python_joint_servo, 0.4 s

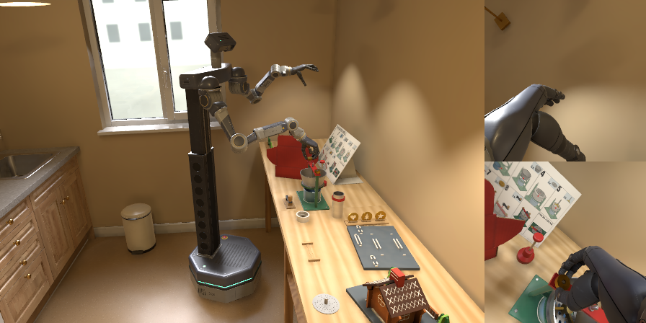R joints 22 47 -55 74 35 -65 4, 608 -78 227, 0 0 -100, 89 46 0, 22, tips 15 30 124, 24 65 125, 6 67 125, -10 40 63, -21 39 57. L joints 83 68 -54 118 32 -59 37, 520 420 598, 73 22 -64, -62 -19 -76, 96, tips 15 12 123, 21 -106 124, 4 -106 125, -13 -107 122, -28 -104 102. Torso joints 810. Base. Camera 906 -1926 942, -33 87 -37, 94 34 -4
right.servo_j([0.391, 0.821, -0.962, 1.284, 0.617, -1.137, 0.076])
right.gripper.move(0.022)
right.move_thumb(0.015, 0.030, 0.124)
right.move_index(0.024, 0.065, 0.125)
right.move_middle(0.006, 0.067, 0.125)
right.move_ring(-0.010, 0.040, 0.063)
right.move_little(-0.021, 0.039, 0.057)
left.servo_j([1.448, 1.195, -0.946, 2.067, 0.555, -1.031, 0.651])
left.gripper.move(0.096)
left.move_thumb(0.015, 0.012, 0.123)
left.move_index(0.021, -0.106, 0.124)
left.move_middle(0.004, -0.106, 0.125)
left.move_ring(-0.013, -0.107, 0.122)
left.move_little(-0.028, -0.104, 0.102)
torso.move(0.810)
base.move(0.000, 0.000, 0.000)

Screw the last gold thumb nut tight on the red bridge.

right.servo_j([0.140, 0.813, -0.898, 1.251, 0.059, -1.465, 1.059])
right.gripper.move(0.006)
right.move_thumb(0.017, 0.046, 0.119)
right.move_index(0.022, 0.055, 0.122)
right.move_middle(0.006, 0.055, 0.121)
right.move_ring(-0.010, 0.041, 0.058)
right.move_little(-0.021, 0.039, 0.053)
left.servo_j([1.450, 1.190, -0.948, 2.070, 0.552, -1.029, 0.651])
torso.move(0.811)
